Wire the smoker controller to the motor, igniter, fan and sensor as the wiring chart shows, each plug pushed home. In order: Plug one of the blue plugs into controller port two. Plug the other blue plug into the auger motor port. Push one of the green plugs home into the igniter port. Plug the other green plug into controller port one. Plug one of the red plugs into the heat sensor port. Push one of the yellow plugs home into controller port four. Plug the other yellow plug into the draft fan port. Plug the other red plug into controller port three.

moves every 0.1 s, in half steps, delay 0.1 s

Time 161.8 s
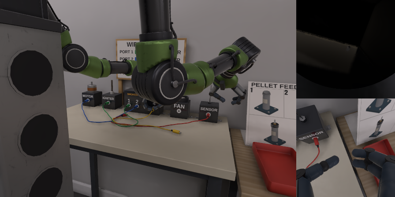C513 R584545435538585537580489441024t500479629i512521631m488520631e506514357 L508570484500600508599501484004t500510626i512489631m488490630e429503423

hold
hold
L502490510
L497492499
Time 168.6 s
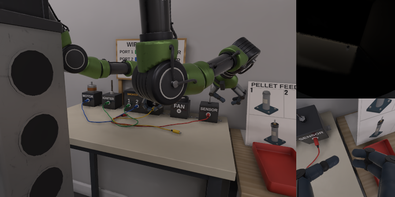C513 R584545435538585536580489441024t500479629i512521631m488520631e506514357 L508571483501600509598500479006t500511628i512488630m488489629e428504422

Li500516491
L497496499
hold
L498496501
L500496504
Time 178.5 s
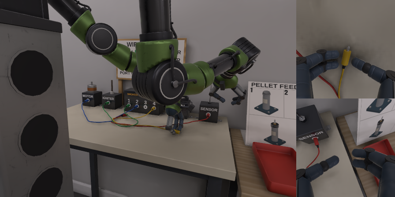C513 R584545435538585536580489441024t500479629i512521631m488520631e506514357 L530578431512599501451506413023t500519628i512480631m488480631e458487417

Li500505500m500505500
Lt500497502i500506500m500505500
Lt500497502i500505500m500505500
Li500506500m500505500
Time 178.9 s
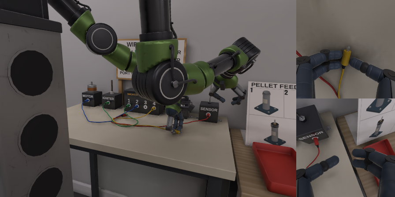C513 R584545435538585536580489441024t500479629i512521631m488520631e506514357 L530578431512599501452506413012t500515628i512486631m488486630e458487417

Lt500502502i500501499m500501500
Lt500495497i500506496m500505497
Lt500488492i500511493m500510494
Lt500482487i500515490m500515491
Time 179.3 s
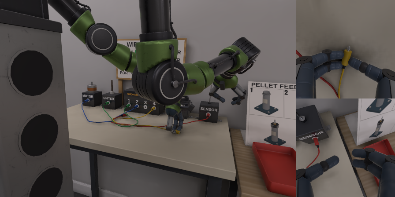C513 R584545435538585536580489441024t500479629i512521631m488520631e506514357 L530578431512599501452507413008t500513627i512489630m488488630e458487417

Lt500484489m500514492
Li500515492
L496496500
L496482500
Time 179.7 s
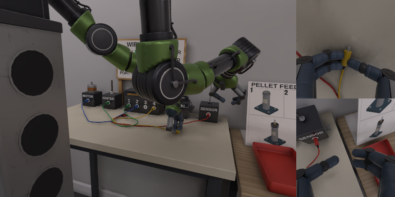C513 R584545435538585536580489441024t500479629i512521631m488520631e506514357 L530579431512599501452507413005t500511625i512489630m488489629e458488416

L496462502499498498500i500515491
L496442502498494496500
L499434507499488492500
L498440512497478488500
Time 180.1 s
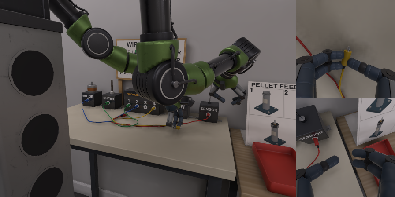C513 R584545435538585536580489441024t500479629i512521631m488520631e506514357 L530573432513599501453507412005t500511625i512489630m488489629e455491415

L499450518496468484500
L498460522495462483500
L499464524496460480500
L500468526495458478500
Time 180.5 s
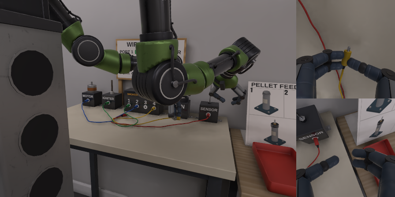C513 R584545435538585536580489441024t500479629i512521631m488520631e506514357 L530564435521598502470508405005t500511625i512489630m488489629e447497415

L499470524495458478500
L499470524495456478500
L500472526495456478500
L502474525496456480500
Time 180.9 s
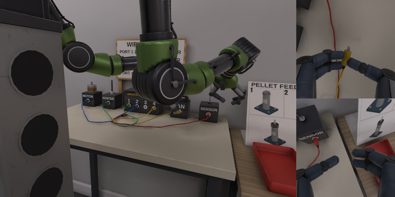C513 R584545435538585536580489441024t500479629i512521631m488520631e506514357 L531559439532594506496508400005t500511625i512489630m488489629e438502413

L502478525496454480500
L502482525497454482500
L502486525498454484500
L502490525498454486500
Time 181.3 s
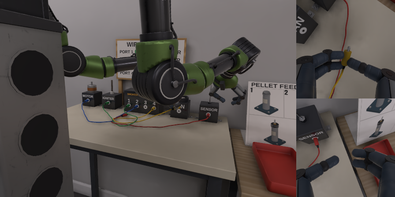C513 R584545435538585536580489441024t500479629i512521631m488520631e506514357 L532556444539591513522505403005t500511625i512489630m488489629e431506411

L500494526498454486500
L502498525499452487500
L502502525500452489500
L504506524499452492500
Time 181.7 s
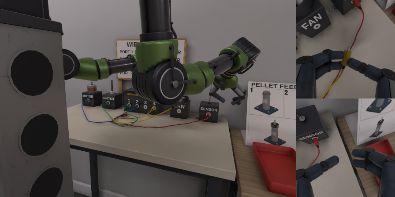C513 R584545435538585536580489441024t500479629i512521631m488520631e506514357 L533555449541588523548501412005t500511625i512489630m488489629e426508409

L501510523499452492500
L503514523500452494500
L503516523498450494500
L504518524498450496500
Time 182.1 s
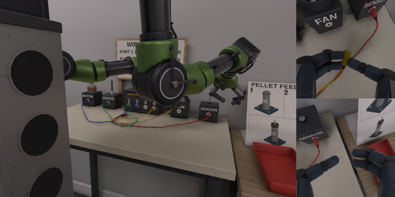C513 R584545435538585536580489441024t500479629i512521631m488520631e506514357 L533557453536587533570498429005t500511625i512489630m488489629e424509407

L504520524498450496500
L504522524499452498500
L506520524499452498500
L504520524499452498500
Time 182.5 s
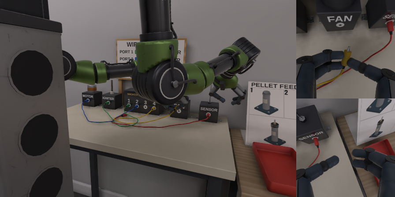C513 R584545435538585536580489441024t500479629i512521631m488520631e506514357 L534561458526587541588496452005t500511625i512489630m488489629e425509406

L505518522499458498500
L503516518499464498500
L501510513499476498500
L500504504499486498500
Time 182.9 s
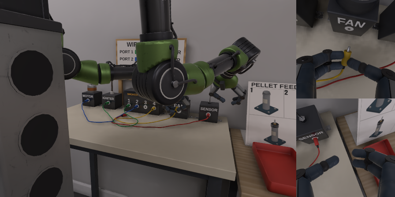C513 R584545435538585536580489441024t500479629i512521631m488520631e506514357 L535564462516588545596495474005t500511625i512489630m488489629e429507406

L498500501
hold
hold
hold
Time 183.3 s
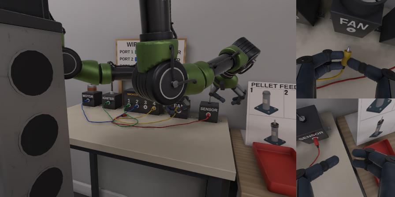C513 R584545435538585536580489441024t500479629i512521631m488520631e506514357 L535565462515588546597495478005t500511625i512489630m488489629e430507406

hold
hold
L499502503493498503500
L501506508484498504500
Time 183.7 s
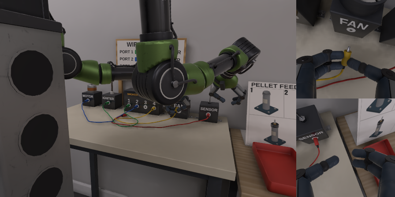C513 R584545435538585536580489441024t500479629i512521631m488520631e506514357 L535565462515588546597495478005t500511625i512489630m488489629e430507406

L503508512477496507500
L504510516473496509500
L504510516472496510500
L504510516470496510500
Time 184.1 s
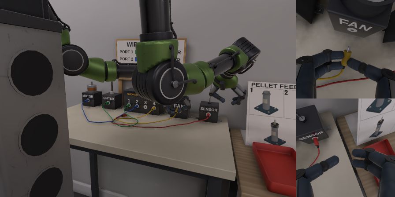C513 R584545435538585536580489441024t500479629i512521631m488520631e506514357 L536567464510593535598496480005t500511625i512489630m488489629e434505410

L504510516472496510500
L504510514472496510500
L504510516473498509500
L505508517476498506500
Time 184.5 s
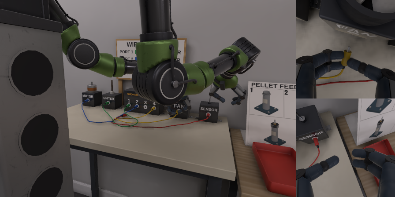C513 R584545435538585536580489441024t500479629i512521631m488520631e506514357 L537569466504598519599499483005t500511625i512489630m488489629e442499417

L506504519484498504500
L507500521490498502500
L507498521
L504498520
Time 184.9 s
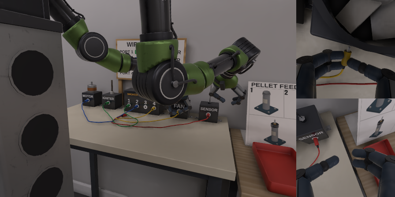C513 R584545435538585536580489441024t500479629i512521631m488520631e506514357 L538570469501600510599500484005t500511625i512489630m488489629e448493423

L505496522
L504496520
L507494523
L506494526
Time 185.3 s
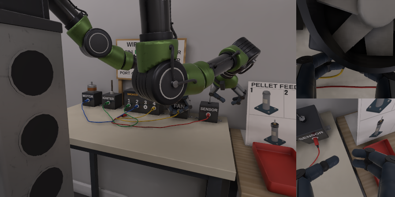C513 R584545435538585536580489441024t500479629i512521631m488520631e506514357 L539570472501600509599500484005t500511625i512489630m488489629e451490426

hold
hold
L500496506
L498496501
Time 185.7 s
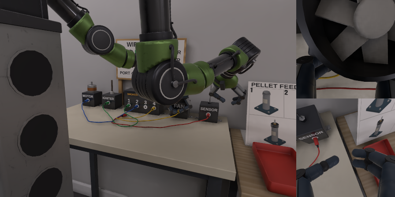C513 R584545435538585536580489441024t500479629i512521631m488520631e506514357 L540570474501600509599501484005t500511625i512489630m488488629e453487428

L496498495
L497498493
hold
L495498493
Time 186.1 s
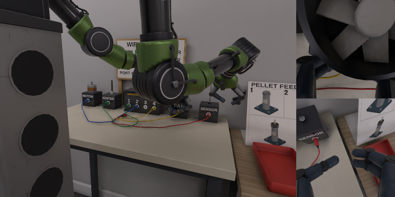C513 R584545435538585536580489441024t500479629i512521631m488520631e506514358 L539570474501600509599500484005t500511625i512489630m488489629e451489427

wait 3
Lt500486491m500514492
Lt500491495i500509494m500509495
Lt500502501i500499498m500499499
Lt500510504i500491500m500492501
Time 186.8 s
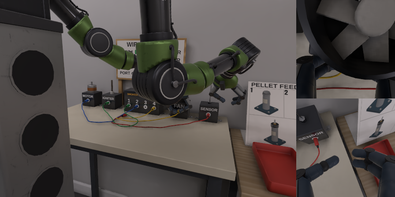C513 R584545435538585536580489441024t500479629i512521631m488520631e506514357 L539570474501600509599500484005t500511625i512489630m488489630e451489426

Lt500511504i500490500m500490501
Lt500511504i500490501m500491501
Lt500505502i500495501m500496501
Lt500501500i500499500m500499500
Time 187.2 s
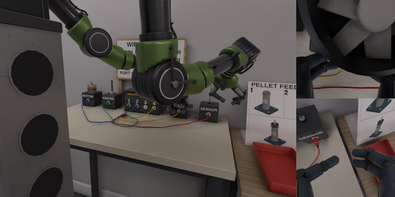C513 R584545435538585536580489441024t500479629i512521631m488520631e506514357 L539570473501600509599500484024t500521629i512480630m488480631e451489426

R494498500
R470500506501494502500
R443500513501488502500 Lt500499500
R410502524502482504500
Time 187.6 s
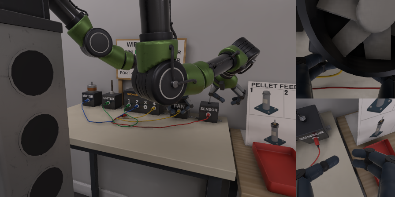C513 R583545435538585537580489441024t500479629i512521631m488520631e506514357 L539570473501600509599500484027t500523629i512479630m488479631e451489426

R389504531500476504500 L497494497
R376504534500474506500 L493476488
R372506536500472506500 L486456478502500499500
R369506535500472506500 L461442479506502493500
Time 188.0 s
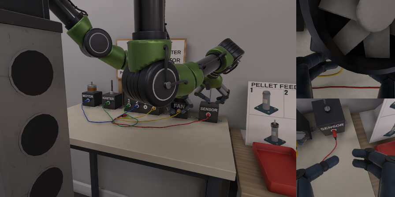C513 R567546440531586541587491451024t500479629i512520631m488520631e500514354 L539569473501600509599500484026t500522630i512479630m488479631e450490426

R369508535502472506500 L433438489511506489500
R369512535502472506500 L400444505515508483500
R369516535502472506500 L382452519519510479500
R370520537502472506500 L373460527521510478500
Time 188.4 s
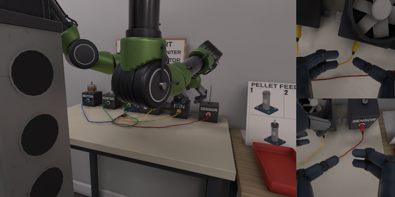C513 R545548447522586545594494466024t500479629i512520631m488520631e496514349 L531560471507599514598496482026t500522630i512479630m488479631e437501418

R372524536502472506500 L370464530521512478500
R374528535503472507500 L370466530521512478500
R374532535503472507500 L370470530522510480500
R376534534503472507500 L370472530522510484500
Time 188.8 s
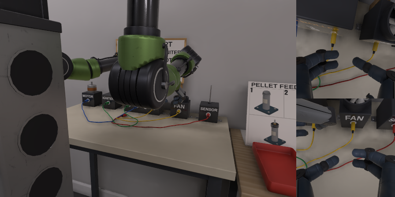C513 R524552453512586549598497481024t500479629i512520631m488520631e496514345 L510553476521595525596486474026t500522630i512479630m488479631e417510410

R376536534505472507500 L370474530520508490500
R376538534504474505500 L369478533517506493500
R378542534504474505500 L370482532516506498500
R380542535504474505500 L370486532516504502500
